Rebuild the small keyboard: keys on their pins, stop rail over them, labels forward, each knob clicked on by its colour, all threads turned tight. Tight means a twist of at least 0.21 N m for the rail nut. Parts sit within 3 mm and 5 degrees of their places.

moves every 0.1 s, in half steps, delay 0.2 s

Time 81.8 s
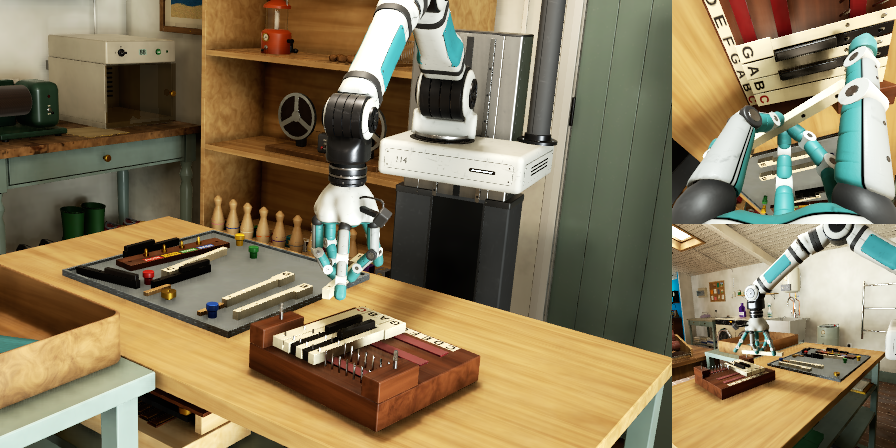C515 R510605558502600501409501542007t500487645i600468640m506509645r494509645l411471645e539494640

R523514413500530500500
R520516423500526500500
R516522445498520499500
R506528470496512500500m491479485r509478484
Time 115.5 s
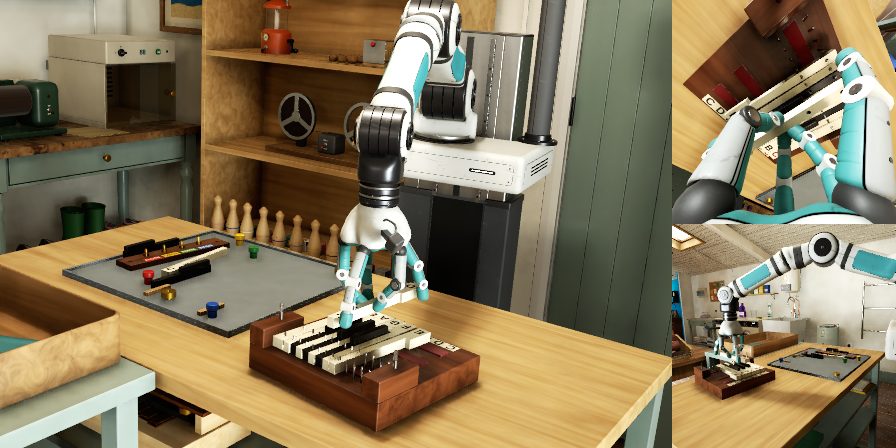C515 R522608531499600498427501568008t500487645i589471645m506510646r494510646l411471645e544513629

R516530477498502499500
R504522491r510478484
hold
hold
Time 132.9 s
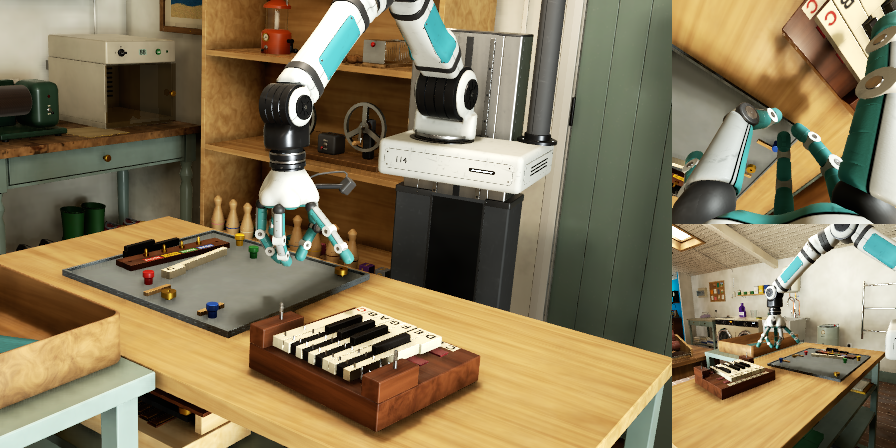C515 R481604588508600501433506426019t500482647i613464629m510514647r490514646l388464629e525484657

R443500583503436499500
R443500583503436499500
R443500583503436499500
R443504583503436499500
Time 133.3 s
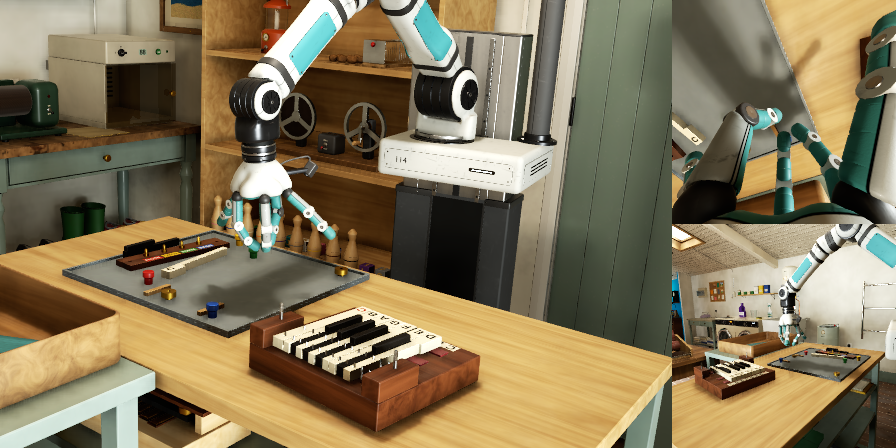C515 R470604604508600506469508405019t500482647i613464629m510514647r490514646l388464629e520482663

R443506583504436500500
R444508582504436500500
R444510582504436500500
R443512583504436500500
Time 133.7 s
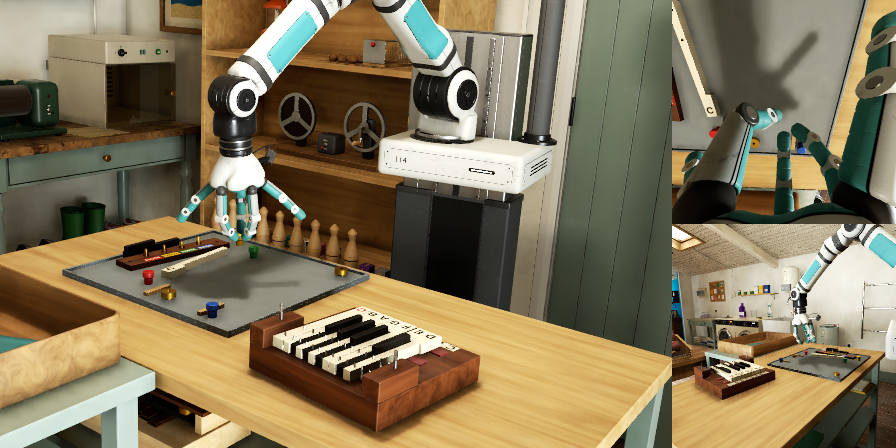C515 R457605622505599511518510402019t500482647i613464629m510514647r490514646l388464629e515481669

R444516582504436502500
R447524581504436502500
R449532580504438502500
R454546571504446502500
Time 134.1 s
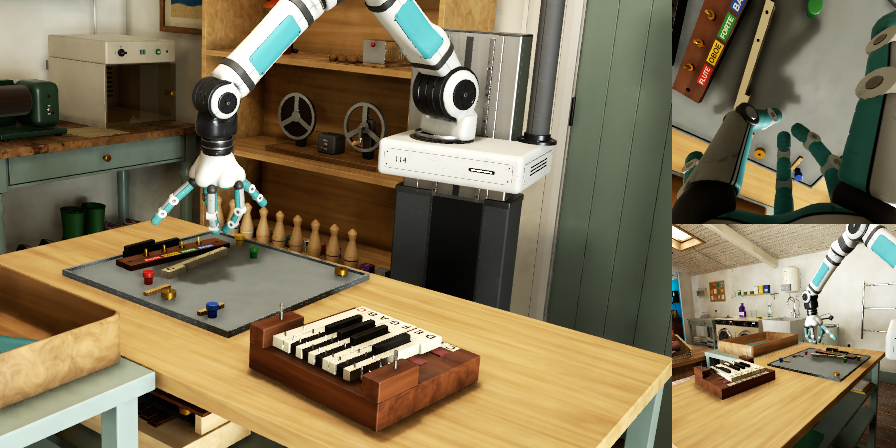C515 R444609640499599514562512422019t500482647i613464629m510514647r490514646l388464629e510482676

R464556556501458503500
R480554532501474503500
R493542514
R500522504
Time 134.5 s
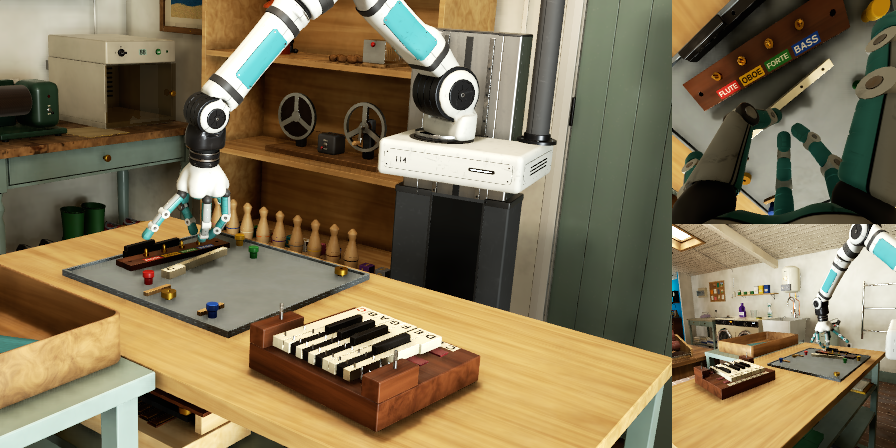C515 R435621654493599514586514451019t500482647i613464629m510514647r490514646l388464629e503487679

R502506501500500500500
hold
hold
hold
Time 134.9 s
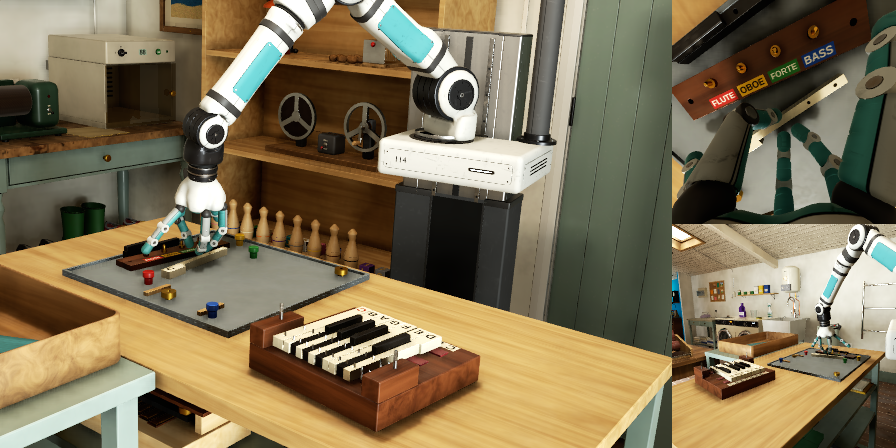C515 R434624655492599515586514452019t500482647i613464629m510514647r490514646l388464629e502489678

hold
hold
R504498500
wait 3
R500510500
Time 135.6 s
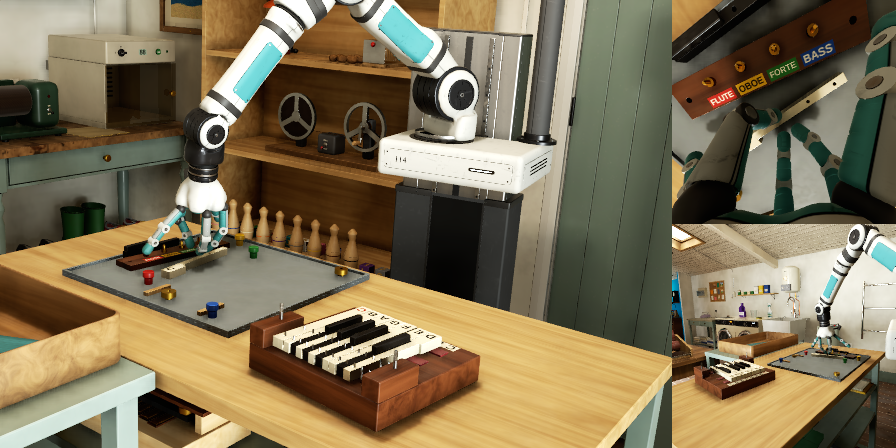C515 R435624654492599515586514452019t500482647i613464629m510514647r490514646l388464629e502488678

R501522498
R501526498
R502522501
R502512501
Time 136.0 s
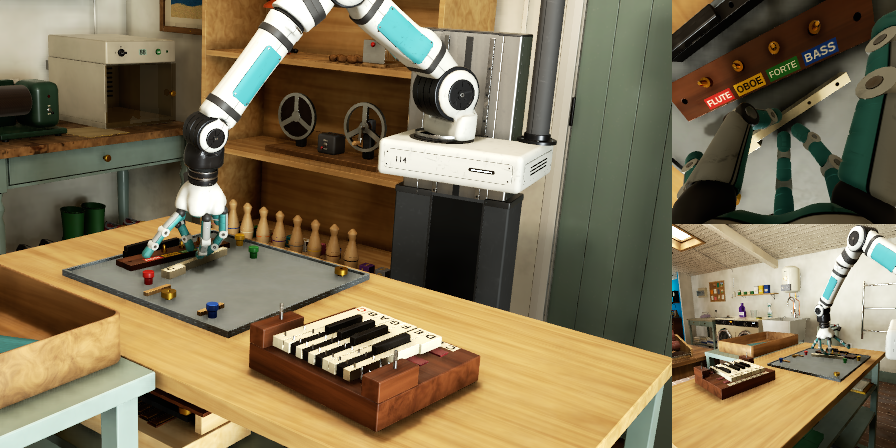C515 R435628654492599515586514452019t500482647i613464629m510514647r490514646l388464629e500491677

hold
hold
hold
R502500501t500504500m498497500r502497500
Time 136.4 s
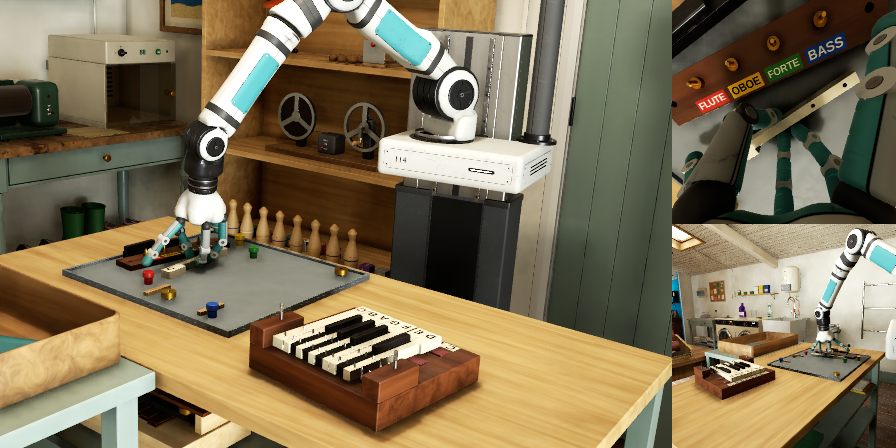C515 R435630654492599515586514452019t500482647i613464629m510514647r490514647l388464629e499492676

R501502503t500505500m497496500r503496500
Rt500505500m497496500
R502500501t500502500m497495500
Rt500507496i499500501m497495497r503495497l500500501
R502498501t500518488i495501504m491487490r509487490l503501503
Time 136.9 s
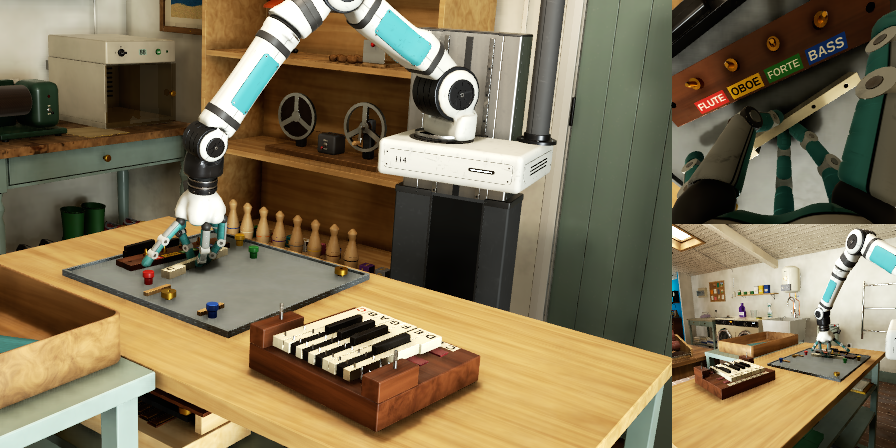C515 R435631654492599514586514452013t500485648i613464629m508511648r492512647l388464629e499492676

R502492501t500528480i494502505m487481483r514480484l506502505
R502486501t500529478i494502505m486479481r515479482l506502505
R502476501i494502505l506502505
R502466501i494502505r513479483l506502505
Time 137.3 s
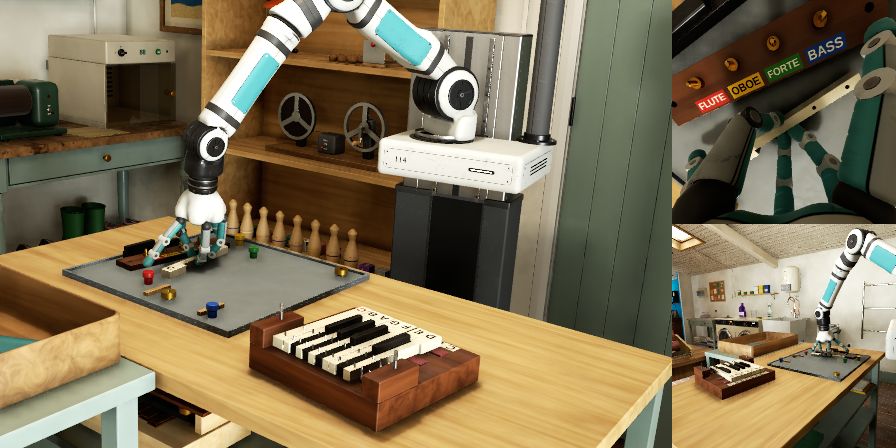C515 R435630654492599515586514452009t500488646i607465634m506510646r493511646l392465633e500492677

R505450498500502500500i494502504m487479483l506502505
R511440492500508500500i494502504l506502504
R527434469500524500500i494502504l506502504
R542436443498542499500i493502504l507502504
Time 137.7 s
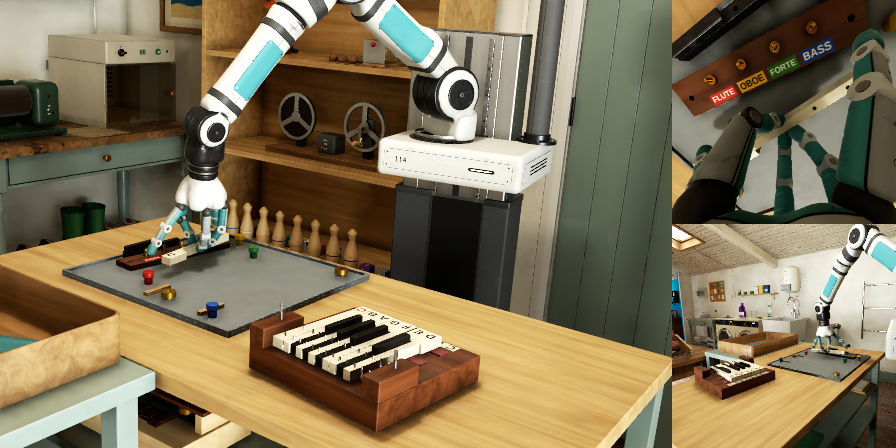C515 R435620653492599515585514449008t500488646i600467639m506510646r493511646l399467639e504486678

R554448426498554499500i493502504r513478483l507502504
R559462420498558499500i494502503m488478483l506502503
R562474419498560499500i494502503l505502503
R563480417496562498500
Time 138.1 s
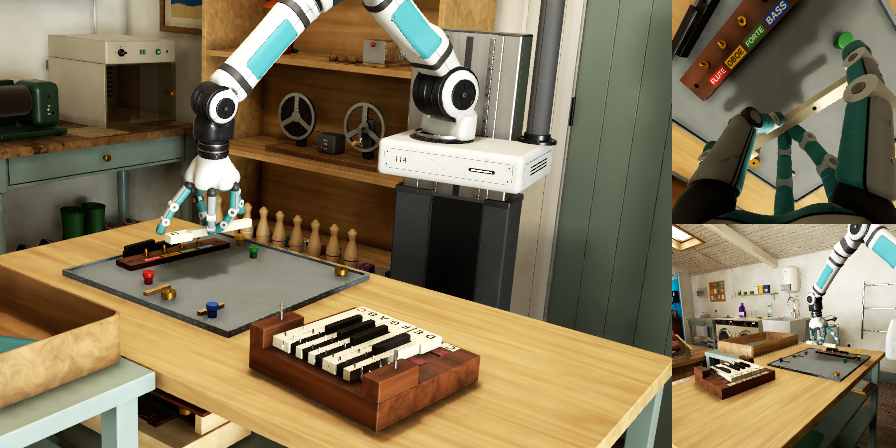C515 R448608636499599515556513418008t500488646i592470644m506510646r493510646l407470643e512481674

R563484417496564498500r512478483l503501501
R563486417498564499500
R563488417497564501500
R563492417496564500500
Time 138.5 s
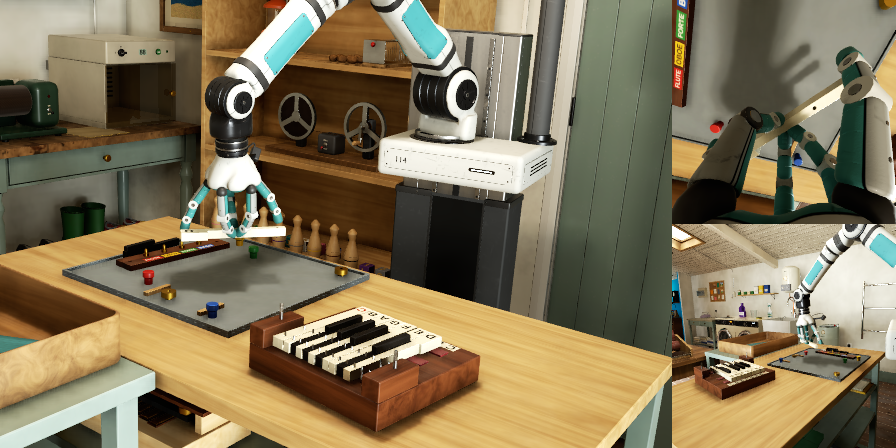C515 R460605619505599513517512402008t500488646i589471645m506510646r493510646l411471645e517482667

R563494417496562500500
R563494417497562501500
R563496417497564501500
R563496417497564501500
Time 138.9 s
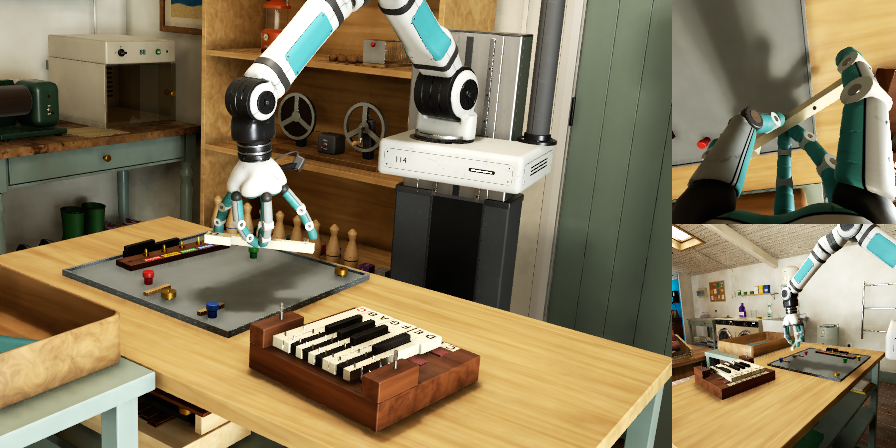C515 R475604601509599508470510405008t500488646i589471645m506510646r493510646l411471645e522483660

R563498417497564501500
R563498417497564501500
R563498417497564501500
R565500418497564501500m489477482r511477482
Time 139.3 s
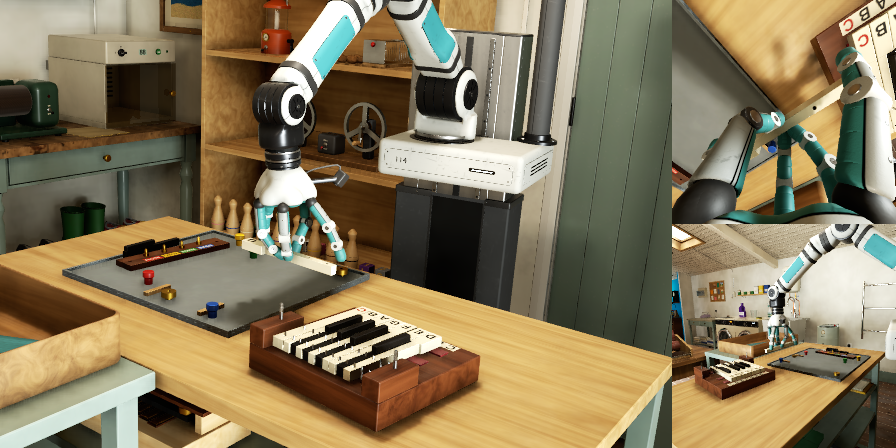C515 R490604579510599501425508435008t500488646i589471645m506510646r493510646l411471645e528486653

R565500418497564501500
R563500417499564502500
R563502417499564502500
R562502419499564502500
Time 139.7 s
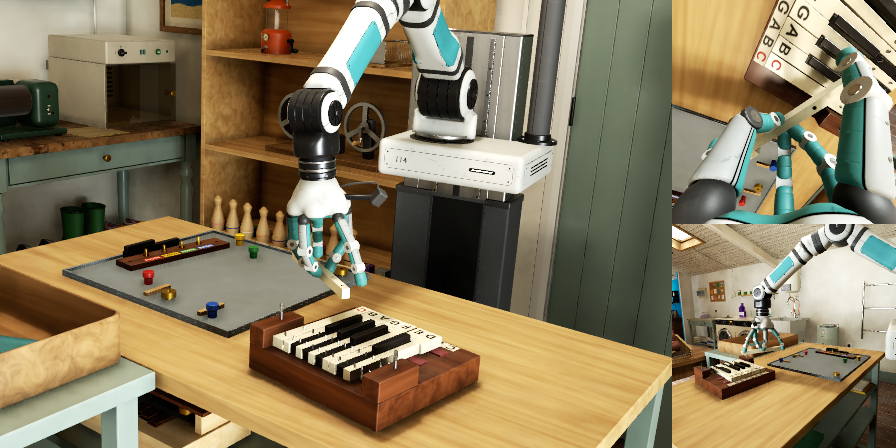C515 R503604562508600497404507472008t500488646i589471645m506510646r493510646l411471645e534491645

R562502419499564502500
R563504417499564502500
R563506417499564502500
R562508419499562502500
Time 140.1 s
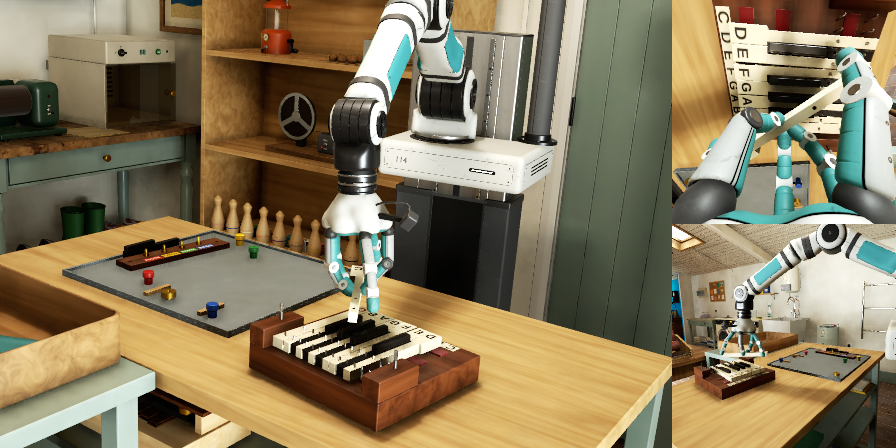C515 R519606541504600494404505526008t500488646i589471645m506510646r493510646l411471645e541500636

R558512424499558502500
R551516432499554502500
R537524451499540502500
R521530475498522499500
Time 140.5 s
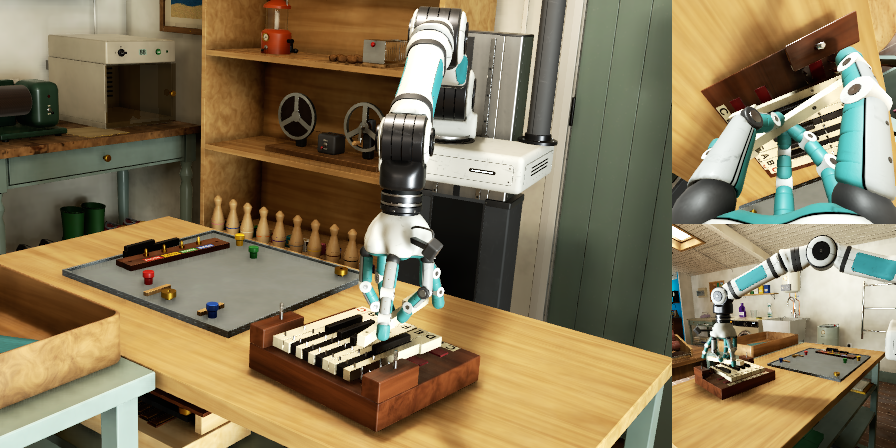C515 R530608526500600494420503560008t500488646i589471645m506510646r493510646l411471645e547517627

R509520491498510499500
hold
hold
R498498504t500527480m490477483r510477483
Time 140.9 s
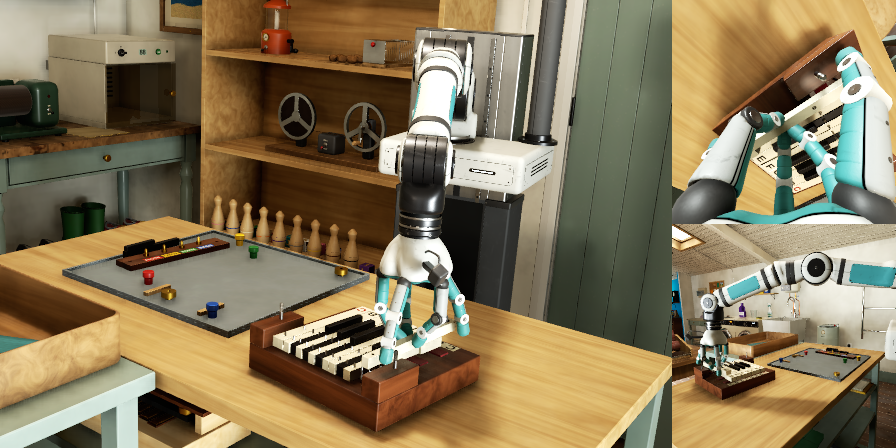C515 R533613522499600494427503569008t500488646i589471645m506510646r493510646l411471645e549525624

hold
R499502502496502500500
R499506502494506499500
R501506503494504499500
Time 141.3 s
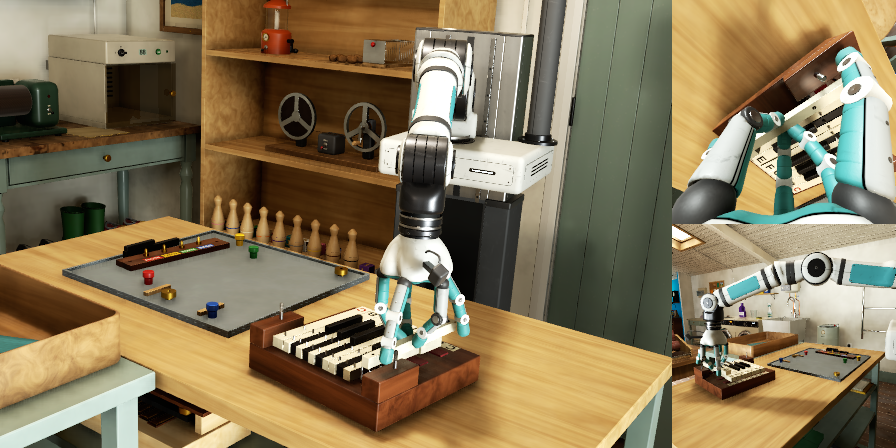C515 R533614522499600493428504569008t500488646i589471645m506510646r493510646l411471645e549524624

R499504502
R498504504
R498508504
R500508504
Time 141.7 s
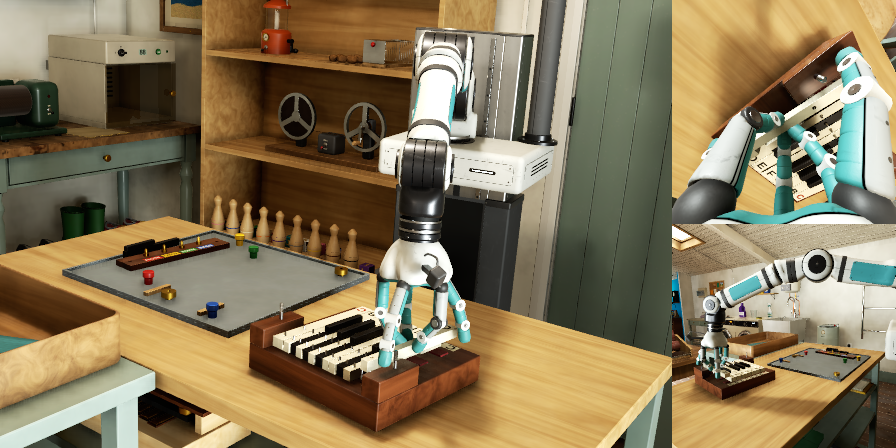C515 R533616522499600490429506570008t500488646i589471645m506510646r493510646l411471645e549523625

R500508504
R501504503
R500502504
R500498504499498502500
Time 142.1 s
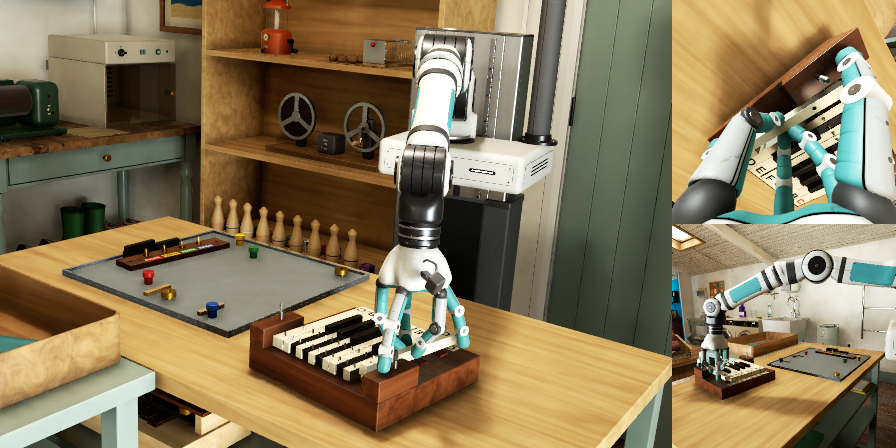C515 R533618522499599490429506570008t500488646i589471645m506510646r493510646l411471645e549524624

R500498504m491476482r509476483
hold
R500500504497500501500
hold
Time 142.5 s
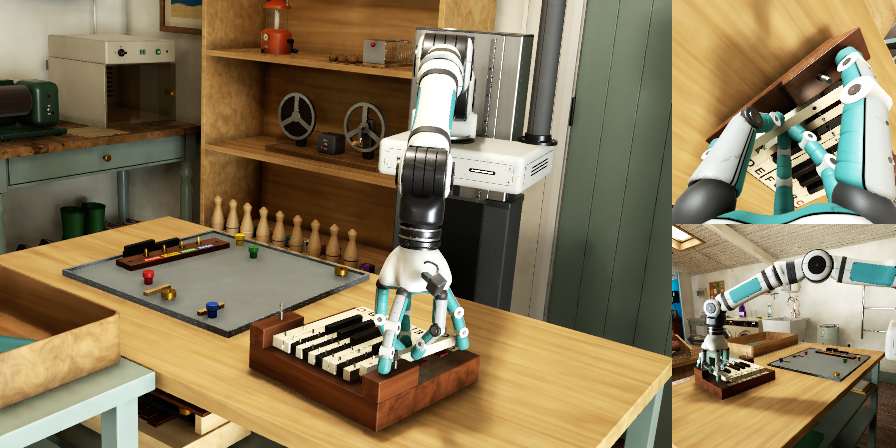C515 R533618522498599489428506570008t500488646i589471645m507510646r493510646l411471645e549523625

hold
hold
Rt500518489m493486491r507486491
Rt500503499m499497499r501497499
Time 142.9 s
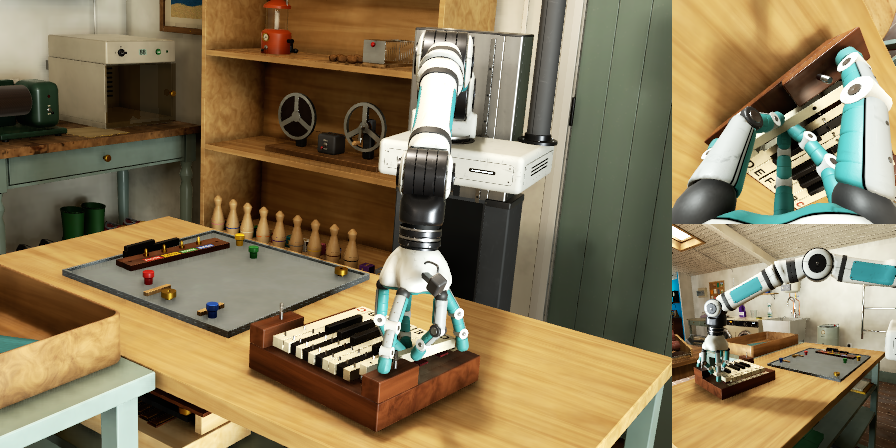C515 R533618522498599489428506569008t500488646i589471645m507510646r493510646l411471645e549522625

Rt500499500m501500500r499500500
Rm501500500r499500500
Rt500500499m501500499r499500499
Rt500500499m501500499r499500499
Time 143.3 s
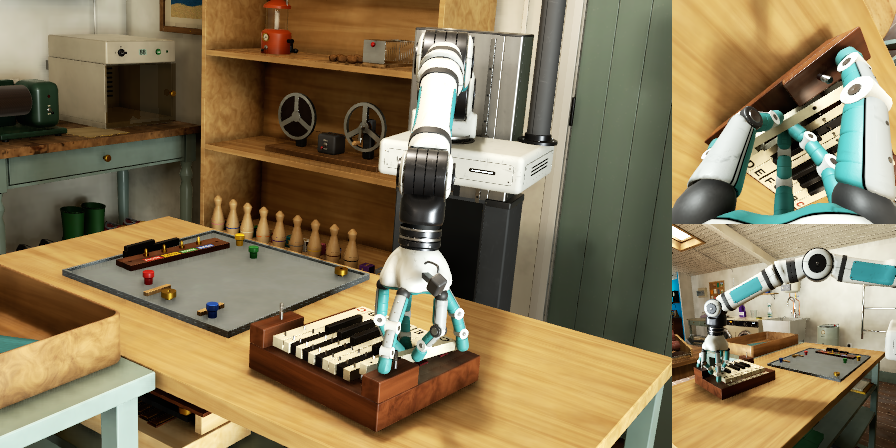C515 R533618522498599489428506569013t500485647i589471645m508512647r492512647l411471645e549522625

Rt500498499i502500499m502502499r498502499l498499499
Rt500498499m502502499
Rm502502500r498502500
Ri502499499r499501500l498500499
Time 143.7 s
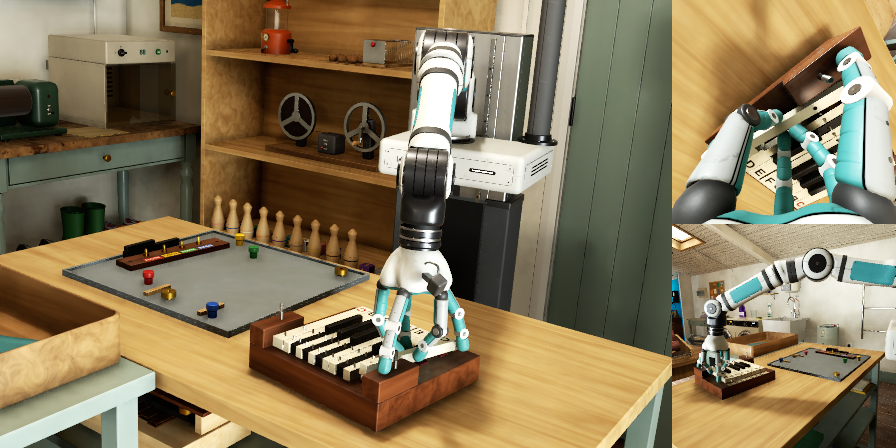C515 R533618522498599489428506569016t500483646i590471645m509513645r491513645l410471644e549522625

Rt500499501i510496494r499501501l490497494
Ri516495490m501501501l487496492
Ri515495490l483494489
Ri513496491
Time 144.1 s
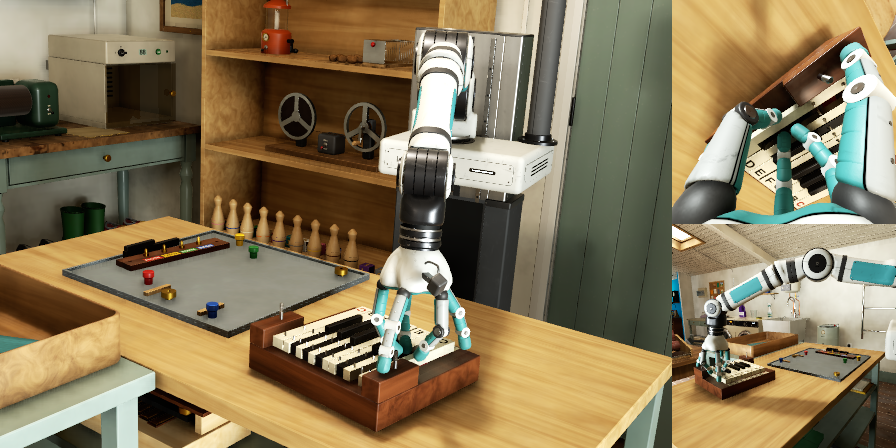C515 R533618522498599489428506569020t500482647i601467638m510514646r490515646l400468638e549522625

R499496502i508497494l491497493
R499494502
R498488504i502499498
R500480504
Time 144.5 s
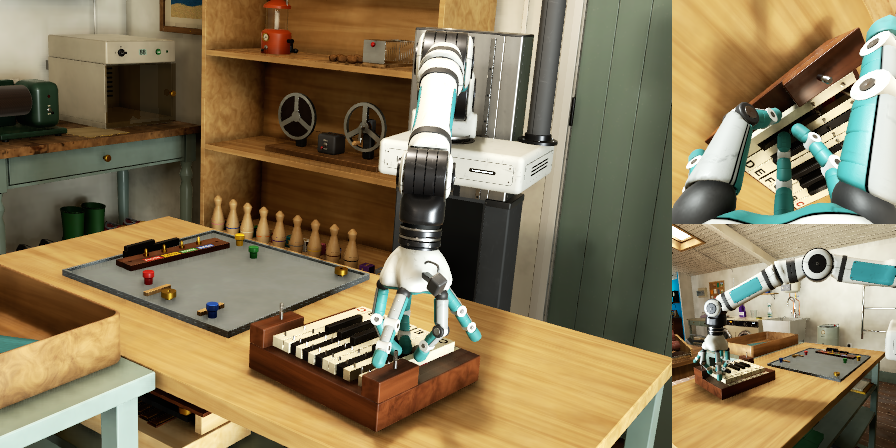C515 R533618522498599489428506569020t500482647i612464630m510515646r489515646l389464631e549522625

R496470507500498500500l499500499
R488458514500492500500i502499498
R473454531500482500500
R453464555502466501500
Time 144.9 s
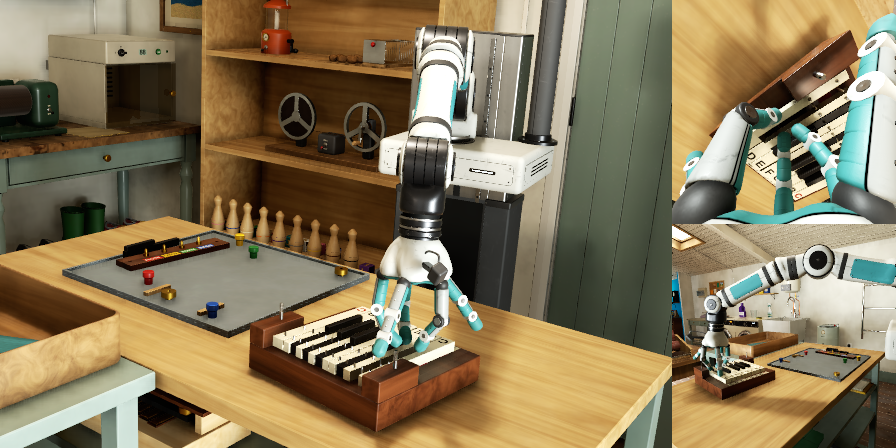C515 R532612523498599489426506567020t500482647i611464631m510515646r489515646l388464630e549517626

R438476572502456501500i501500499
R432484580503452499500
R432486580503450499500
R430490579502450501500
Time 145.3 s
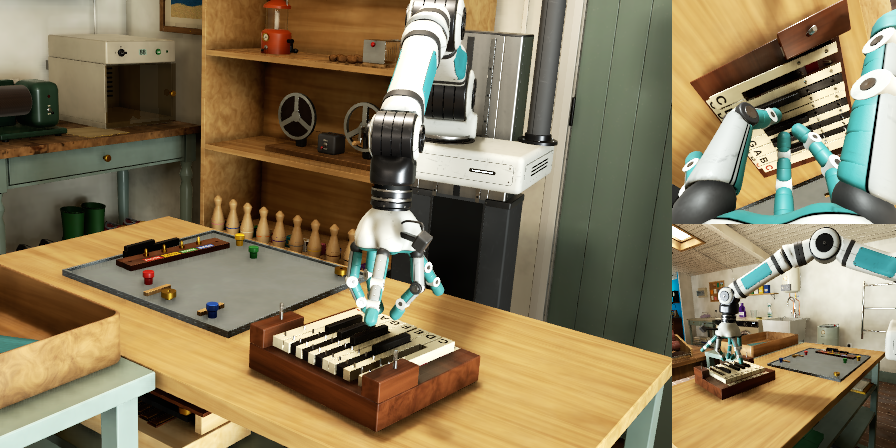C515 R518606539502599490408505538020t500482647i613463629m510515646r489515646l388464629e543502634

R430492579502450501500
R431492582502450501500
R432492580502450501500
R432494580502450501500
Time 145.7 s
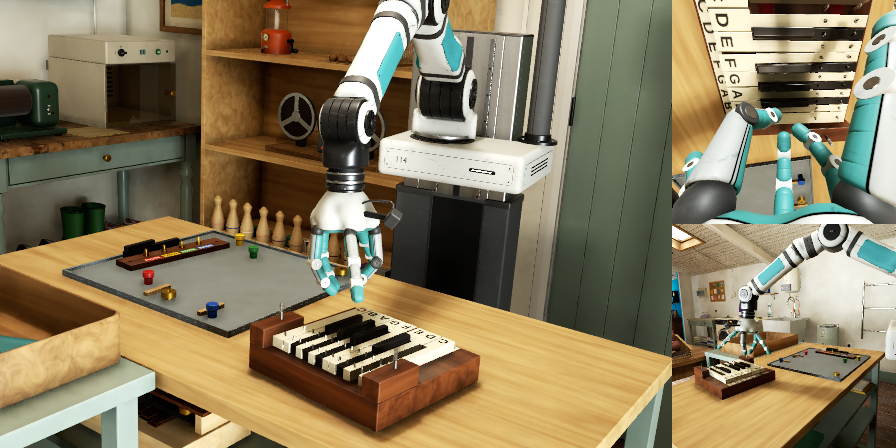C515 R503605556504600491400505501020t500482647i613463629m510515646r489515646l388464629e535493643

R430496579502450501500
R430496579501448503500
R432496580501448503500
R432498580502450501500
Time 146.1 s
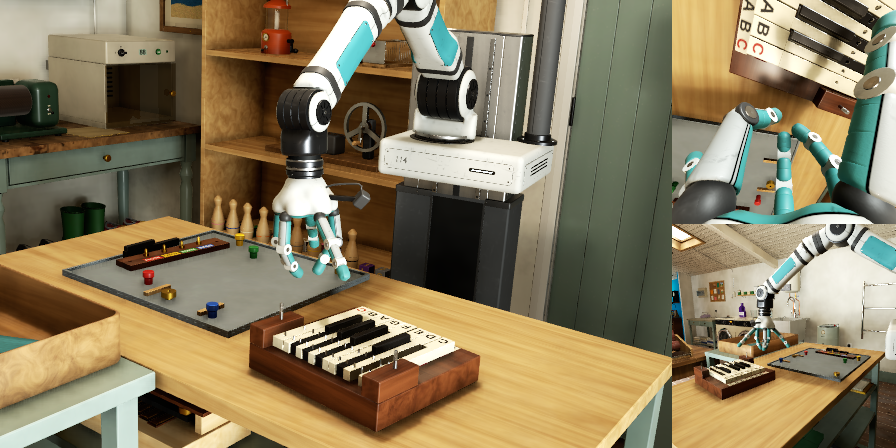C515 R487604574506600494407503463020t500482647i613463629m510515646r489515646l388464629e529488651

R430498579502450501500
R432498580501450503500
R432498580501450503500
R432496580500450500500
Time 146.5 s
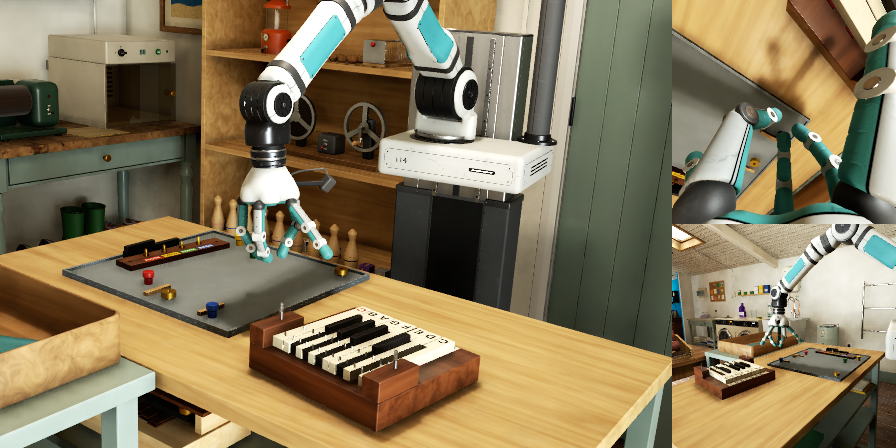C515 R472604591507600497428503431020t500482647i613463629m510515646r489515646l388464629e522485658

R432498580500450500500
R432500578501450503500
R432500578501450503500
R432500578501450503500
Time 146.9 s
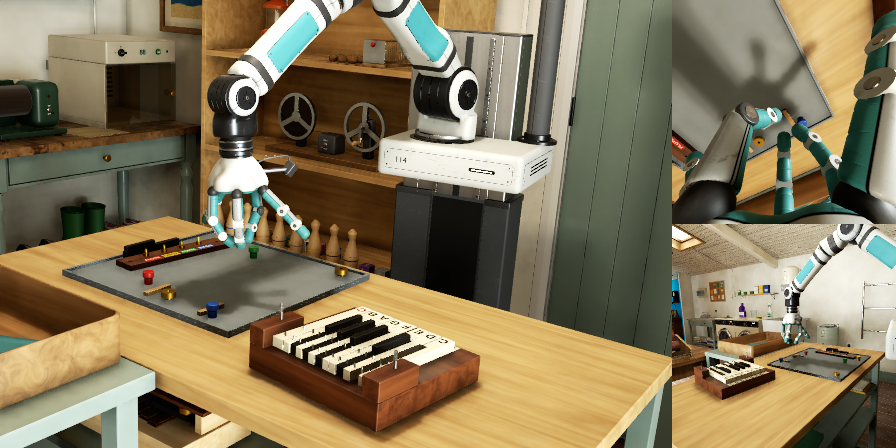C515 R457604608507600499459502409020t500482647i613463629m510515646r489515646l388464629e516484665

R432502578499450502500
R434502579499450502500
R433502581499450502500
R432502578499450502500
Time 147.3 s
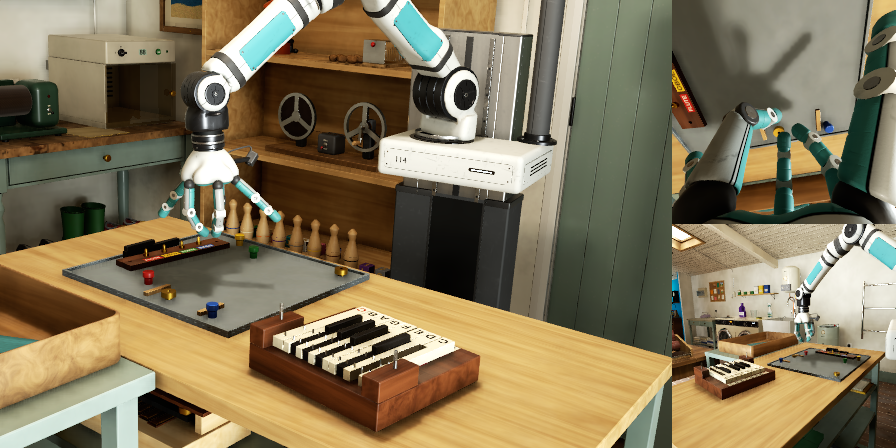C515 R442605625506600501496501400020t500482647i613463629m510515646r489515646l388464629e509485672

R432506578501450503500
R432508578501450503500
R432508578499450502500
R435510577499450502500
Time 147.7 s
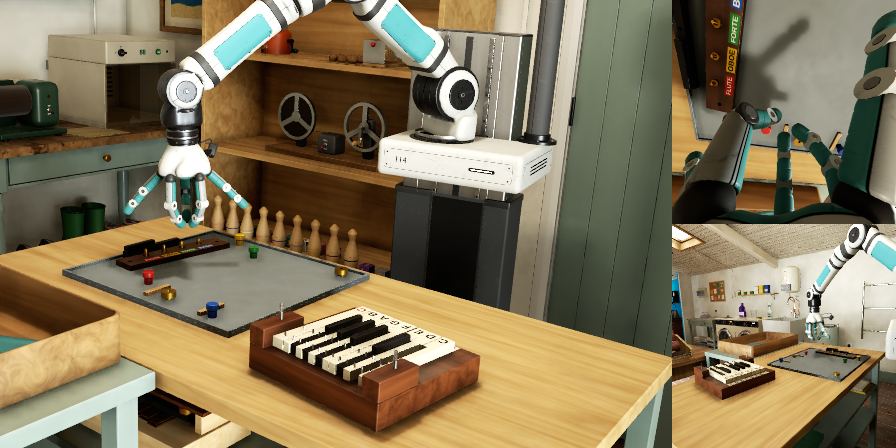C515 R426606643505600503534501406020t500482647i613463629m510515646r489515646l388464629e502488678

R435514577499450502500
R435520577500450500500
R439526575500454500500
R445536566499458502500
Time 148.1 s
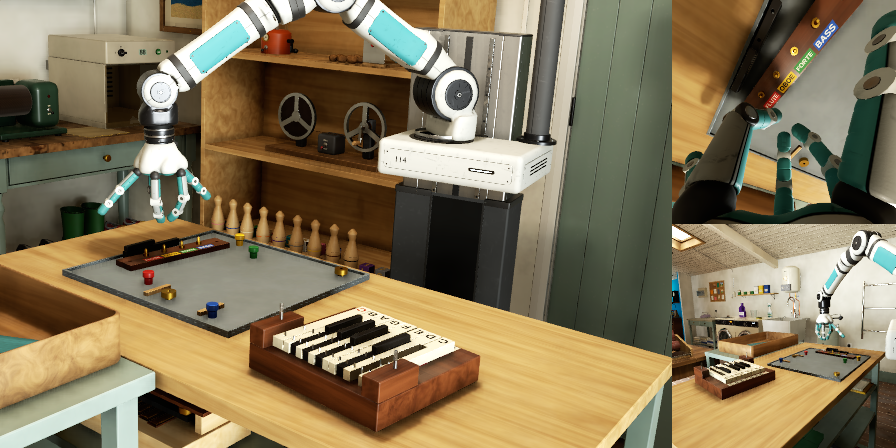C515 R411610660504600503566500425020t500482647i613463629m510515646r489515646l388464629e494495685

R456544554499466502500
R476544531499480502500
R492536512499492502500
R501516503
